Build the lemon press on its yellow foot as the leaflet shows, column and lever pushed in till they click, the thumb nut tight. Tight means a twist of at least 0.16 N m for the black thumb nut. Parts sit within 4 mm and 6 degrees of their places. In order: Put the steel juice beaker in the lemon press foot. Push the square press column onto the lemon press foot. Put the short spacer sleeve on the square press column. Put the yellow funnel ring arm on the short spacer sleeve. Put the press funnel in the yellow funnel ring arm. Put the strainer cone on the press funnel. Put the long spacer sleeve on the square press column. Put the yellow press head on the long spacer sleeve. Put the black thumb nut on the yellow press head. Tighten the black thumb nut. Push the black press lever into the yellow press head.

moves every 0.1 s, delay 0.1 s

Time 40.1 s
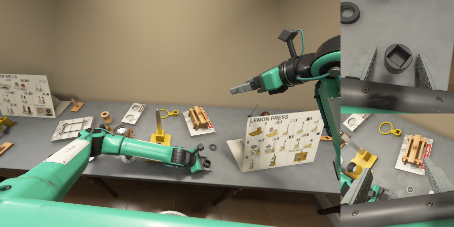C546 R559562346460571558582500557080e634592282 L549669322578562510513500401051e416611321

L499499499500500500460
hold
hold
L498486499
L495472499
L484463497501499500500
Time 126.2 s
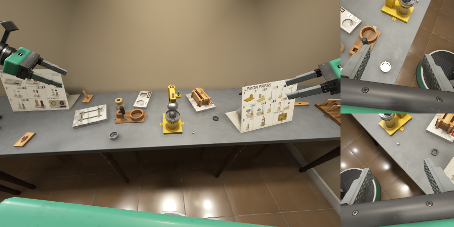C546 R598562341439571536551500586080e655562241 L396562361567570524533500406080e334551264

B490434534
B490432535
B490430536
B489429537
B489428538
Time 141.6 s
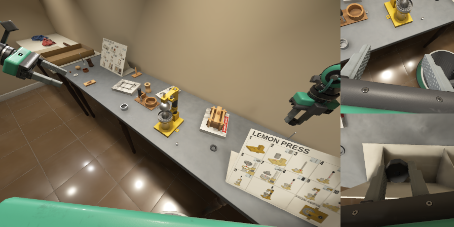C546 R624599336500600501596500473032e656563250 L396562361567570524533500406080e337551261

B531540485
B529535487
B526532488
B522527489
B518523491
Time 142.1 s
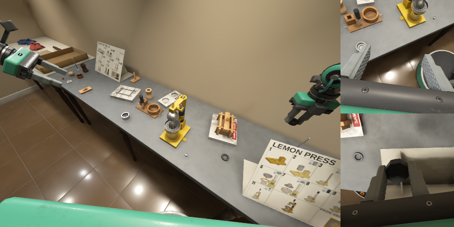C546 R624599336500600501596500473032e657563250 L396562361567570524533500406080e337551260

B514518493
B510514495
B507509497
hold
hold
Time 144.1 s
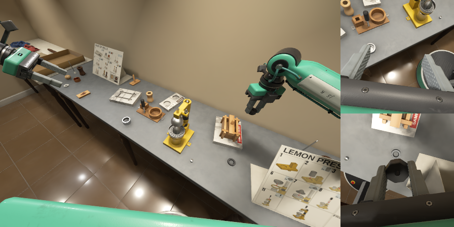C546 R583595349500600500600500508032e643563282 L396562361567570524533500406080e336551261

R451494514501488500500e472485536
R451494514500488500500e470486535
R451494513500488501500
R451495513500488501500
R451495514501488500500
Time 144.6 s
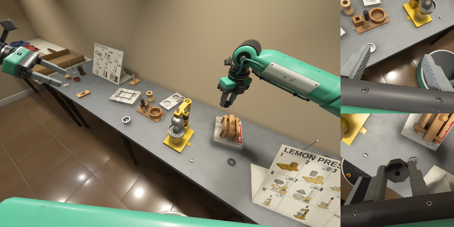C546 R557592357500600500595500530032e628556301 L396561361567570524533500406080e337551261

R451496514501488500500
R452497515500488500500
R455502517500489500500
R460507518501491501500
R473511516501495501500
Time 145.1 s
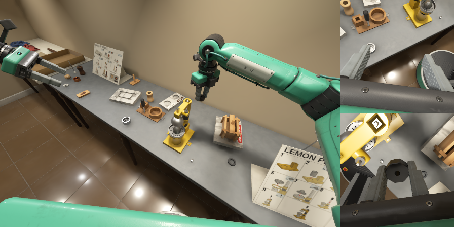C546 R531591366501600500586499550032e606555317 L397561360567570524533500406080e337551261

R486511512
R495507506
hold
hold
R501499498500499500500
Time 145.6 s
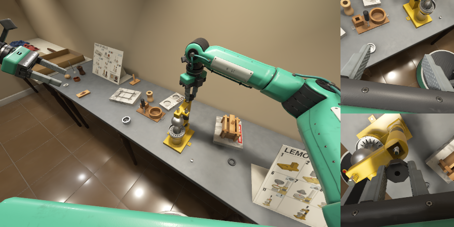C546 R522595372500600500584500554032e598556320 L397561360567570524533500406080e337551260

R501499499
hold
R501500500
R498503504
R496506509
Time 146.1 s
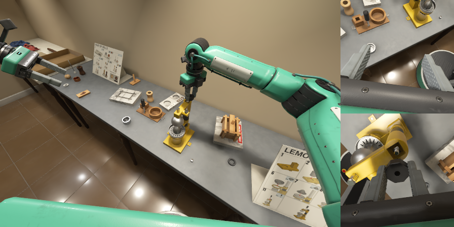C546 R522595372500600500584500555032e598556321 L397561360567570524533500406080e337551260

R496507509
R498506506
R500505502
R501504499
R501504498
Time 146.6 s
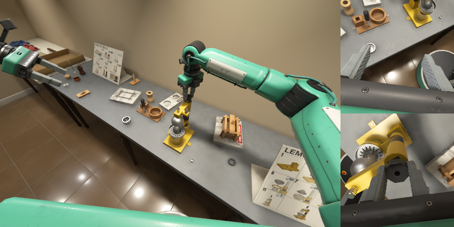C546 R521599376500600500584500555032e595558322 L397561360567570524533500406080e337551260

R501504498
R501503499
hold
hold
R501500499500522500500
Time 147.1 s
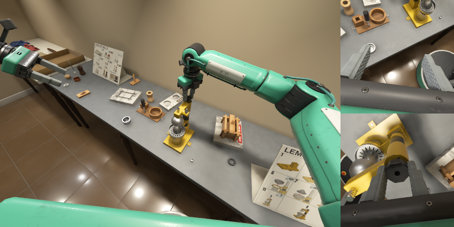C546 R520601376500600500584500555032e595558322 L397561360567570524533500406080e337551261

R501500499500544500500
R501500499500553500500
R501500499500554500500
R501500499500554500500
R501500499500553501500
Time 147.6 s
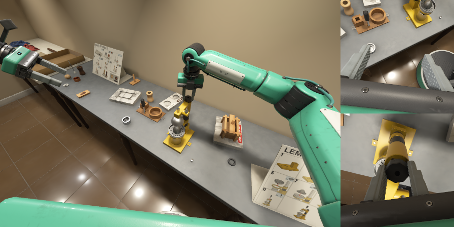C546 R520601376500600500597500477032e594559322 L397561360567570524533500406080e337551261

R501500499500553501500
R501500499500554500500
R501500499500553500500
R501500499501553501500
R501500499501553501500
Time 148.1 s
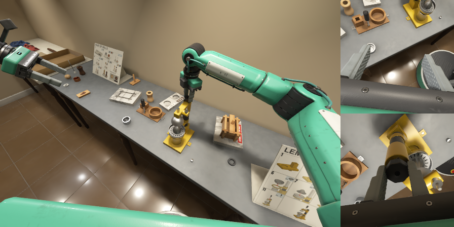C546 R521601376500600500535500406032e594561322 L397561360567570524533500406080e337551261

R500500500500550500514
R500500500500532500500
R501500499
hold
R502499498501496501500
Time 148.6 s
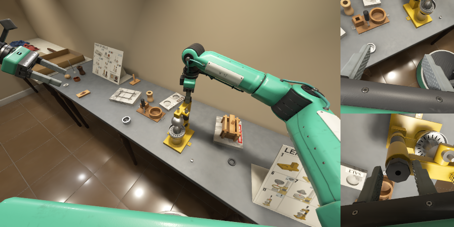C546 R520601376500600500478500402046e594562322 L397561360567570524533500406080e337551260

R501499498501478501500
R501499499500458500500
R500499499500448499500
R500499499500446500500
R501498499500446500500
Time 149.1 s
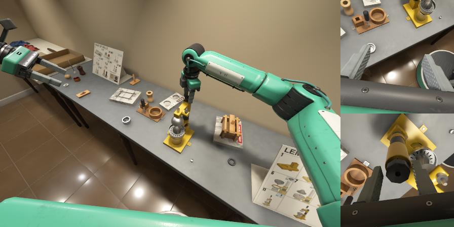C546 R520601376500600500538500408046e594561322 L397561360567570524533500406080e337551260

R502498499500447500500
R501499498500446500500
R501500498500446500500
R501499499501446500500
R501499499501446501500
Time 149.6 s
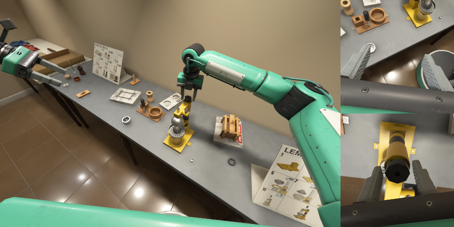C546 R520601376500600500598500482046e594559322 L397561360567570524533500406080e337551260

R501499499500446500500
R501499499500447500500
R501499499500446500500
R501499498500446500500
R501499498500446500500
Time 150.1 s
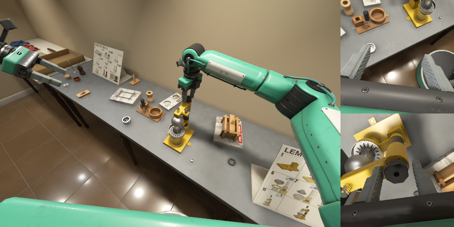C546 R521601376500600500568500573046e595558322 L397561360567570524533500406080e337551260

R501499499500447500500
R501499499500447500500
R501499498500446500500
R501499498500446500500
R501499499500447500500
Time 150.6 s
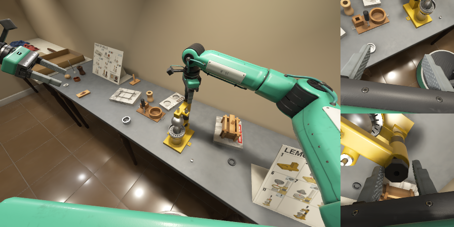C546 R520601376500600500476500597046e595557322 L397561360567570524533500406080e337551260

R501499499500446500500
R501499499500446500500
R501499499500446500500
R501499499500446500500
R501499498500446500500
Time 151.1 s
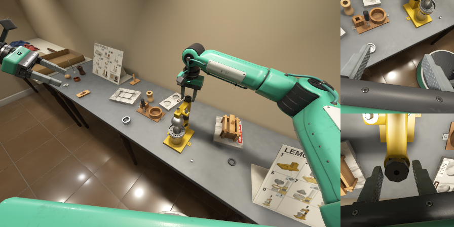C546 R520601376500600500405500532046e595556322 L397561360567570524533500406080e337551260

R501499498500447500500
R501499499500446500500
R501499499500450500500
R501499499500468500500
hold
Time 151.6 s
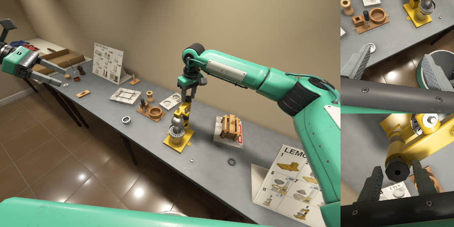C546 R520601376500600500418500443046e595556322 L397561360567570524533500406080e337551260

hold
R501499498500500500460
R501499498500500500460
R501499499501500500466
hold
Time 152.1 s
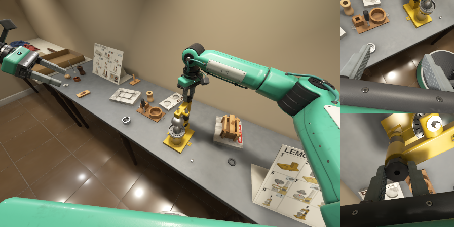C546 R520601376500600500421500439032e595556322 L397561360567570524533500406080e337551260

hold
hold
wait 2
R502499499500523500500
R502499499500545500500
R502499499500553500500
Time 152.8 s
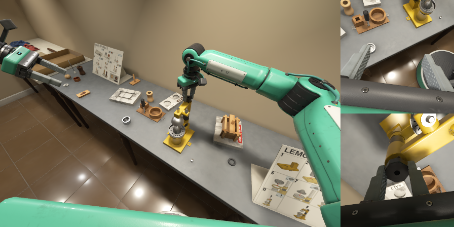C546 R520601376500600500409500458032e595556322 L397561360567570524533500406080e337551261

R501499499500553500500
R501499499500554500500
R501499499500554501500
R501499499500554501500
R501499499500554500500
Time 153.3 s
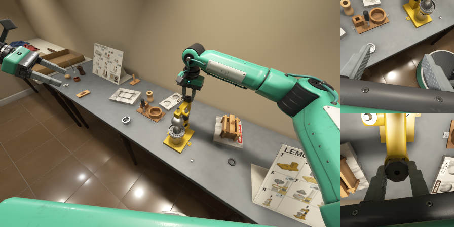C546 R521601376500600500416500554032e595556322 L397561360567570524533500406080e337551261

R501499499500553500500
R501499499501553500500
R500499499500554500500
R500499499500554500500
R500499499501554500500
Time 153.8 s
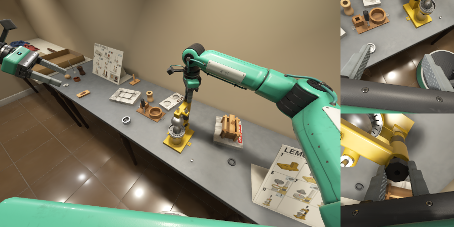C546 R520601376500600500499500600032e595557322 L397561360567570524533500406080e337551261

R501499500501554501500
R501499500501554501500
R500499500501554500500
R500499500500554500500
R501499500501553500500
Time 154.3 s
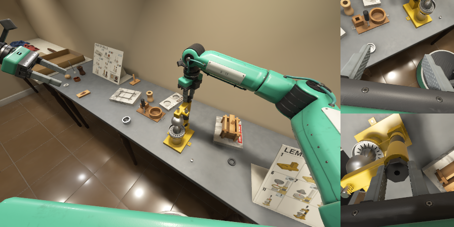C546 R520601376500600500583500555032e595558322 L397561361567570524533500406080e337551261

R501499500501554500500
R501499500500554500500
R501499500500554500500
R501499500501554500500
R501499500500554500500
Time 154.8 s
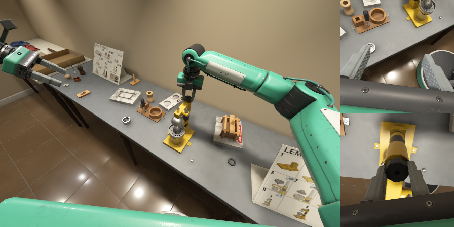C546 R520601376500600500592500460032e595559322 L397561361567570524533500406080e337551261

R501499500500554500500
R501499500500554500500
R502499500500553500500
R502499500500554500500
R502499500500550500514
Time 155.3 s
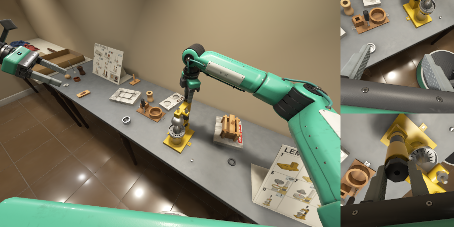C546 R520601376500600500516500401032e595561322 L397561361567570524533500406080e337551261

R502499499500532500500
R501499499500512500500
hold
R501499498500496500500
R501499498500478500500
